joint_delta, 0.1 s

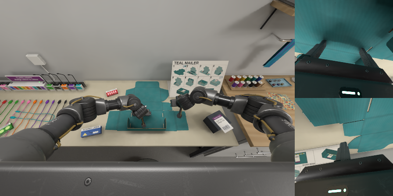R joints 54 35 -85 95 -46 -51 121, 559 -206 89, 50 3 -87, -7 100 0, 0. L joints 51 8 -91 75 -54 -54 139, 508 43 18, 38 0 -92, 0 100 0, 105. Torso joints 939. Base. Head 0 55. Camera 118 0 785, 57 0 -82, 0 -100 0

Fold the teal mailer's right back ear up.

R485481476420578520469500 L496495488476526516480501 B500500500
